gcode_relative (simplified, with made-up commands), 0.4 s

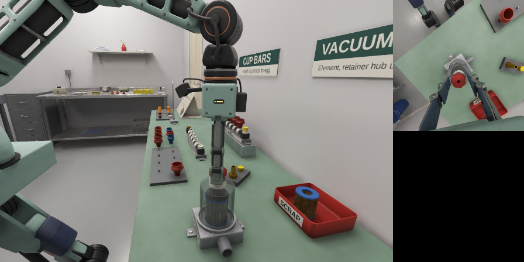R 582 -94 169, 0 0 -100, 27 96 0, 50. Camera 490 -461 366, 12 95 -29, 99 -12 0

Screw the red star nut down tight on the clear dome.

G91 G1 X0.4 Y0.1 Z0.4 A0.0 B0.0 C16.7 S50.1
